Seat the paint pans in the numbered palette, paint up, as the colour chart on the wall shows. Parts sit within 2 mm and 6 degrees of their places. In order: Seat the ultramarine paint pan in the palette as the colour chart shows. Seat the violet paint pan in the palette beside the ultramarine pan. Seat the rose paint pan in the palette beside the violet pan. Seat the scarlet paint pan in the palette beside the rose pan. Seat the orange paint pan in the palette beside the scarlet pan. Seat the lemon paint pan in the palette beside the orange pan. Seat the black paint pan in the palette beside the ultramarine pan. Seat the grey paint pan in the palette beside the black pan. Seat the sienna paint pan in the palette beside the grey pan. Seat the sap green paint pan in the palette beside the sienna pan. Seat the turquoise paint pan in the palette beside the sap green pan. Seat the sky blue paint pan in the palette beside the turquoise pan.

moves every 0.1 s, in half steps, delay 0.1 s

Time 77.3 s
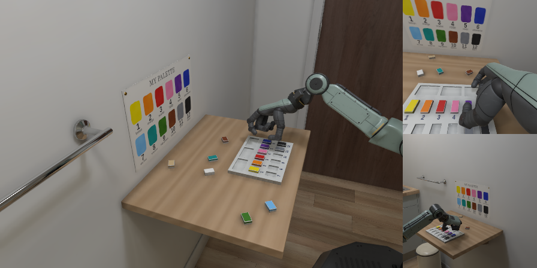C529 R547631478467588466430501572029t522523629i522589630m508553589r486549579e652611427

R421500537502552502500m499500501
R421502537502552502500
R426512534502548500500
R436522530502542500500
R451520522502532500500
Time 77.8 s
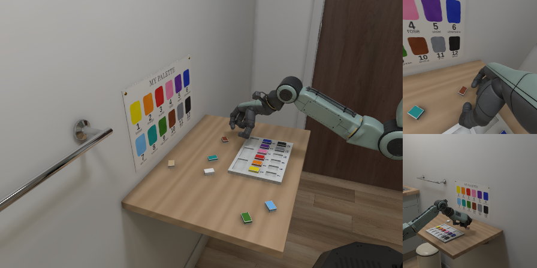C529 R525631489455588486471501596029t522523629i522589630m507553590r486549579e637609434

R466516515500524500500
R481514509500514500500
R493514505502506500500
R498510502
R500506500
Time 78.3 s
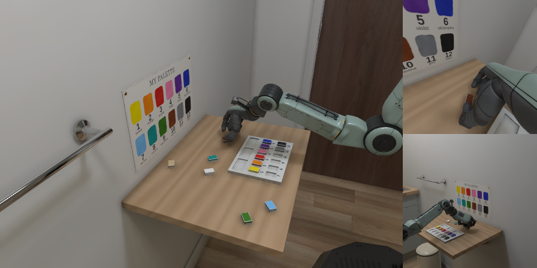C529 R516636493454588495490500600029t522523629i522589630m507553590r486549579e628607436

R500504500
hold
hold
hold
R500506502500494500500t500503500i500496500
R498512502500488500500t501504500i501495500
